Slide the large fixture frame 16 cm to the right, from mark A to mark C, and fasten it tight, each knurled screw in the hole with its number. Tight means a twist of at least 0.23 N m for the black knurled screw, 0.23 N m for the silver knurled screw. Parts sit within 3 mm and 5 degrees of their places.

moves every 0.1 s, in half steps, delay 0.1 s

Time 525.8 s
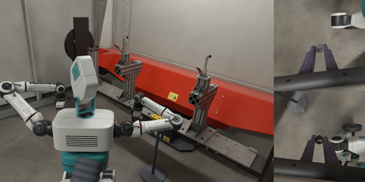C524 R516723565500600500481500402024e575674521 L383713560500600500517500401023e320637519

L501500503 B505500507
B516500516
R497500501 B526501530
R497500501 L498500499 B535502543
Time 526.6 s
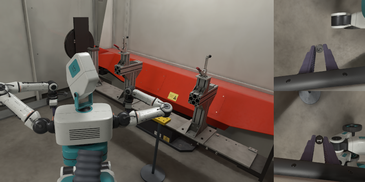C524 R496723598500600500501500400024e562674567 L366713568500600500535500406023e313637516

B560505573
B559505571
B557504568
B552503562
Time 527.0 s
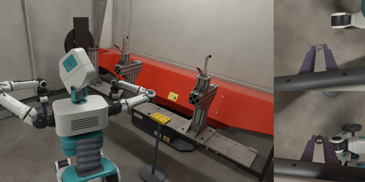C524 R464723634500600500523500403024e535674618 L344713576500600500555500417023e304637513

B545502554
B536501543
B527501532
B516501520
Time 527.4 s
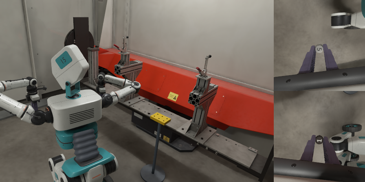C524 R435724657500600500539499408024e508674653 L326713579500600500569500427023e297637510

B506500507
R503498499 L502498501 B503500496
B508500487
B515499480
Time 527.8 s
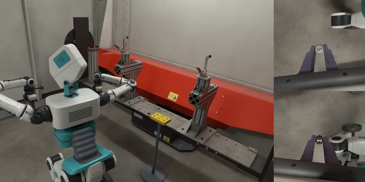C524 R429723661500600500542500409024e502674659 L322713579500600500571500429023e296637510

B521499474
R502500501 B526499467
B531499459
L501500503 B536499452
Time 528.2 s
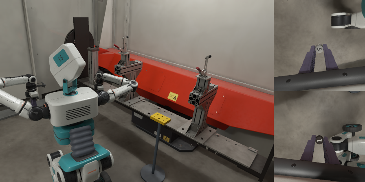C524 R432723666500600500534500406024e505674658 L320713593500600500565500424023e287637526

B541498447
B545498442
B548497436
R501500498 B551497431
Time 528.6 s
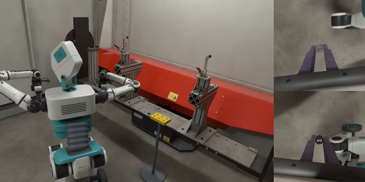C524 R440723675500600500519500402024e510674656 L317713623500600500552500414023e274637562

B554496428
B556496425
B558496422
B559496420
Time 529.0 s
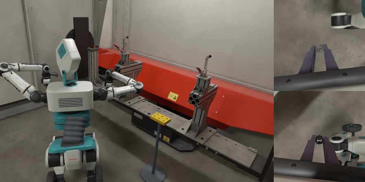C524 R453723686500600500496500400024e517675651 L321713662500600500531500405023e266637612

B560495420
B561495419
B561495419
B560496421
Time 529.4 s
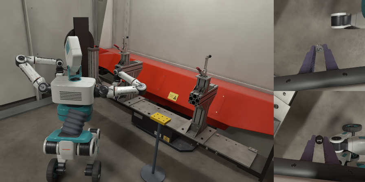C524 R470723694500600500472500404024e524675644 L337713704500600500506500400023e271637669

B558496423
L500500500 B556496425
B553496428
B551497432
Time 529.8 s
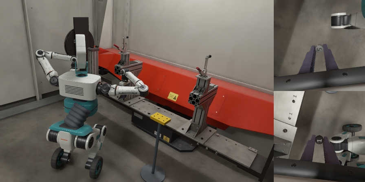C524 R488723698500600500449500414024e528675637 L361713739500600500482500402023e289637722

B548497436
B544498441
B539498447
R500500500 B535498454
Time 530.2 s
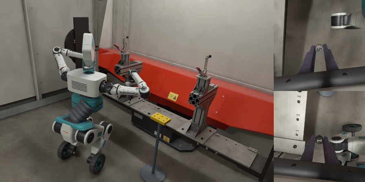C524 R503723697500600500433500426024e530675629 L387713764500600500463500407023e313637761

B530499460
B525500467
B519500474
L498500499 B514500481
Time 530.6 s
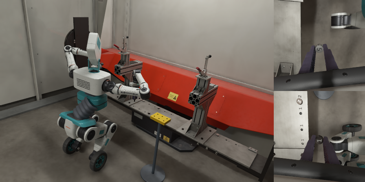C524 R513723696500600500424500435024e531675625 L406713776500600500451500413023e332637783

B509500488
R499498502
hold
hold
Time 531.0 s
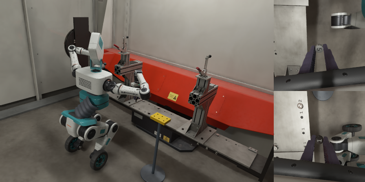C524 R516723695500600500421500438024e531674624 L412713780500600500448500415023e338637790

hold
R500500500500492500500 L501500504500498500500
R499498502500456500500 L508504528500484500500
R499498504500420500500 L518508556500468500500
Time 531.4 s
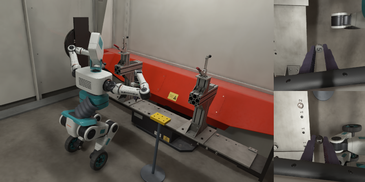C524 R515723695500600500423500436024e531674624 L412713780500600500448500414023e338637789

R498502508501404503500 L529518582500462500500
R499504510501400503500 L536528601500462500500
R498506512502400501500 L537534612503464499500e543508522
R498506514504400501500 L535536616503466499500e548510521
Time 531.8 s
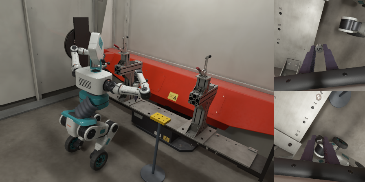C524 R515724697499600500481500402024e532674625 L418717797499600499473499404023e344639793

R498508514504400501500 L538538614503468499500e551530531
R499510516504400501500 L538542614503468499500e556540534
R497510518503400499500 L537544612503466499500
R497510518503400499500e505486516 L537546610503466499500
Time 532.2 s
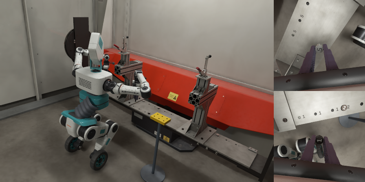C524 R515726700497600501555502417024e533673627 L426726822500600499498499400023e356645800

R498510518504398501500e505486516 L535550603504466499500e568552525
R498510520504398501500e505490516 L530552591504466499500e562558523
R496512520504400499500 L522550565503470499500
R495512522503400499500 L513540538503476499500
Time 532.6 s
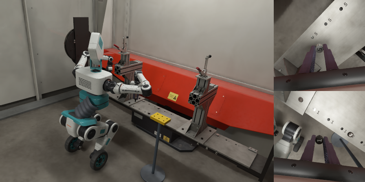C524 R514728704497600501598503480024e534670631 L433737845499600499525499403023e371656805

R497510522503400499500 L508522515503486499500
R497510524503400499500
R497512524504400499500e505490525
R497512524502400501500e506486523 L500498500
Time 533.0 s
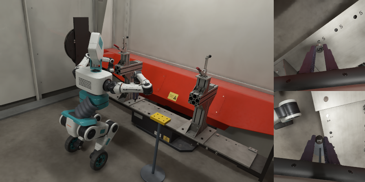C524 R513731709498600500584502554024e536669637 L434743850500600500536500407023e375660806

R499510525503400499500
R497512524503400499500
R497512524503398499500
R496512526503398499500e505494531
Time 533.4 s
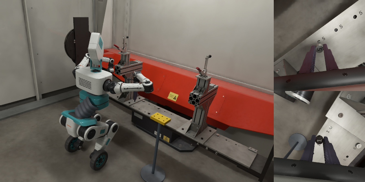C524 R513733715498600500522500598024e537667643 L434743850500600500536500407023e375660806

R496512526503400499500e503490530
R499512525503400499500
R497514524501400498500
R497514524501400498500
